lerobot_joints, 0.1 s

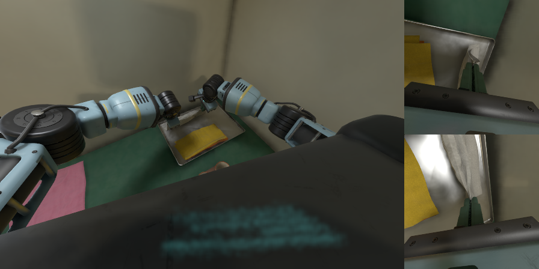R joints 71 25 -60 69 49 -70 -67, 641 -188 84, 38 9 -92, 89 24 39, 2. L joints 97 0 -111 63 -112 65 -2, 592 4 84, 39 9 -92, 89 23 40, 2. Torso joints 494. Base. Camera 114 -21 608, 56 -17 -81, -29 -96 0
{"right_j1.pos": 70.9, "right_j2.pos": 24.6, "right_j3.pos": -60.4, "right_j4.pos": 68.7, "right_j5.pos": 48.7, "right_j6.pos": -70.3, "right_j7.pos": -67.5, "right_grip.pos": 2, "left_j1.pos": 96.5, "left_j2.pos": 0.3, "left_j3.pos": -111.1, "left_j4.pos": 62.7, "left_j5.pos": -111.8, "left_j6.pos": 64.5, "left_j7.pos": -2.3, "left_grip.pos": 2, "t1.pos": 494.1, "forward.pos": 0.0, "left.pos": 0.0, "turn_left.pos": 0.0}

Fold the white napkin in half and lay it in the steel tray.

{"right_j1.pos": 70.9, "right_j2.pos": 24.6, "right_j3.pos": -60.4, "right_j4.pos": 68.7, "right_j5.pos": 48.7, "right_j6.pos": -70.3, "right_j7.pos": -67.5, "right_grip.pos": 3, "left_j1.pos": 96.5, "left_j2.pos": 0.3, "left_j3.pos": -111.1, "left_j4.pos": 62.6, "left_j5.pos": -111.8, "left_j6.pos": 64.5, "left_j7.pos": -2.3, "left_grip.pos": 3, "t1.pos": 494.1, "forward.pos": 0.0, "left.pos": 0.0, "turn_left.pos": 0.0}
